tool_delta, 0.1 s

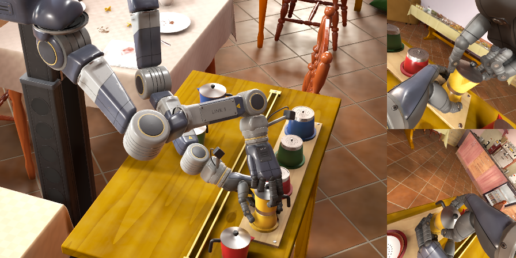R 191 1045 1168, 0 100 0, 31 0 -95, 56, tips 17 11 124, 24 83 125, 6 83 125, -10 43 56, -22 42 51. L 189 1118 1170, 39 48 -79, -90 0 -44, 67, tips 15 -5 124, 24 -87 125, 7 -88 125, -9 -40 66, -21 -39 59. Base. Camera 1159, 0 59 81, 100 0 0

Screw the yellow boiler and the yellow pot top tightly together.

R499500499500500454485t504545487i497475495m500477494r500499500l501500500 L500500501500500500489t500494500i500505500m499505500r499500500l500500500 B500500500
